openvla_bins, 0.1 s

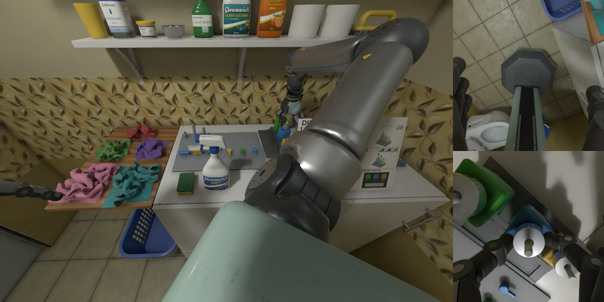R 312 -138 781, 13 64 76, 75 43 -49, 30, tips 0 -24 145, 23 84 142, 0 23 146, -23 86 142. L -392 135 262, 0 74 68, 49 -59 64, 126, tips 0 76 145, 23 -74 147, 0 -74 147, -23 -74 147. Base. Head -61 42. Camera 1408, 0 -74 -68

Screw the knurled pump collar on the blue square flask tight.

128 128 127 129 137 137 30 128 128 128 128 127 129 128 128 128 128 128 128 128 128 128 128 128 128 255 128 128 128 128 128 128 128 128 128 128 128 128 128 128 128 128 128
